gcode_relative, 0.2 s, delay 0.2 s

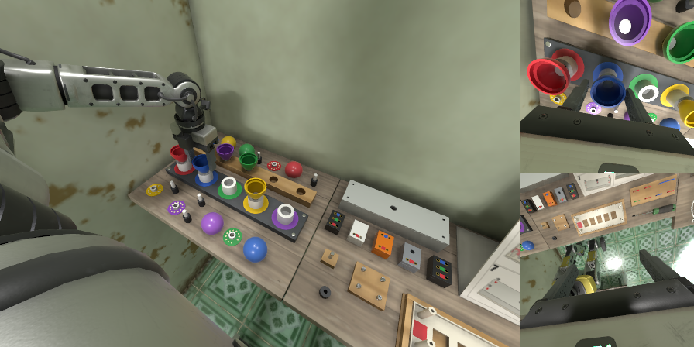R 265 -305 1211, 0 0 -100, 0 -100 0, 110. L 388 426 906, 0 0 -100, 9 -100 0, 64. Base. Head 33 46. Camera 108 44 1314, 58 38 -72, 55 -84 0

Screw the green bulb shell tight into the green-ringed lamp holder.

T2 G91 G1 X1.0 Y-1.5 Z23.9 A0.0 B0.0 C4.0 S63.8
